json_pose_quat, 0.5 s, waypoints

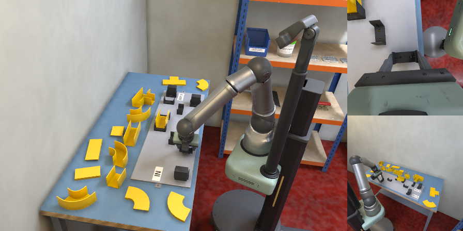R 307 283 51, 17 -45 -88, -94 -34 0, 62. Base. Camera -139 1255 980, 39 -72 -58, -87 -49 3
{"arm": {"position": [0.307, 0.283, 0.051], "rotation": [0.141, 0.793, -0.555, 0.205], "gripper": 0.062}, "base": [0.000, 0.000, 0.000]}

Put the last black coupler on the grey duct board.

{"arm": {"position": [0.307, 0.283, 0.039], "rotation": [0.145, 0.794, -0.554, 0.205], "gripper": 0.054}}
